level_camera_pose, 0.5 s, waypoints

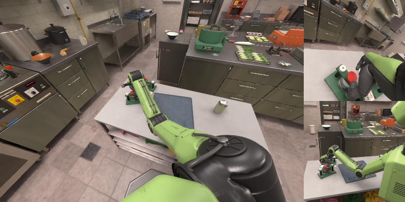R -147 530 563, 0 100 0, -42 0 91, 24, tips 16 20 107, 16 74 107, 6 43 74, -10 40 66. Head -28 49. Camera 633, 0 75 66, 100 0 0
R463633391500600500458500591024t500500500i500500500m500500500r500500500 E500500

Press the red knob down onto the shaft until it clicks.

R463633391500600500458500591004t502514500i502485500
